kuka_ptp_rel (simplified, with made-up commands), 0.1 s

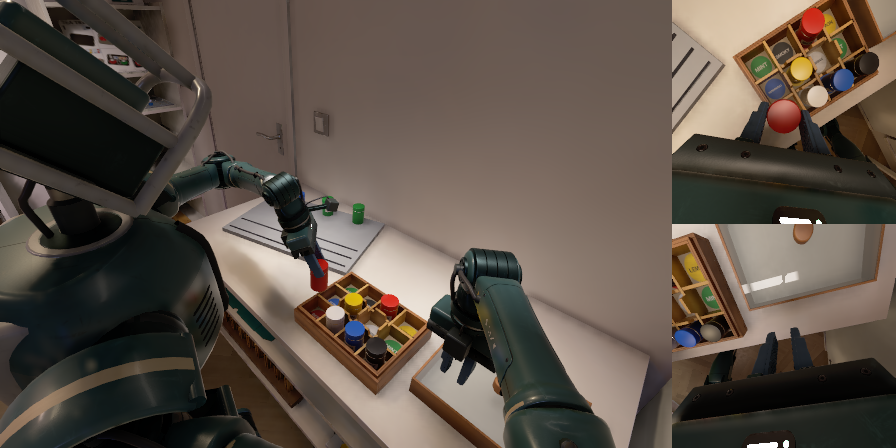R joints 102 48 -100 101 -83 87 -143, 469 -223 1012, 0 0 -100, 26 -97 0, 20. L joints 76 50 -73 132 71 -87 50, 392 129 1007, 32 -18 -93, -49 -87 0, 43. Torso joints 417. Base. Camera 127 -414 1500, 42 74 -53, 88 -48 2

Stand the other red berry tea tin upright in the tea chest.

L: PTP_REL {A1 -0.62, A2 -0.81, A3 -0.66, A4 0.39, A5 -1.26, A6 -0.01, A7 1.13}
L: GRIP(32.7)
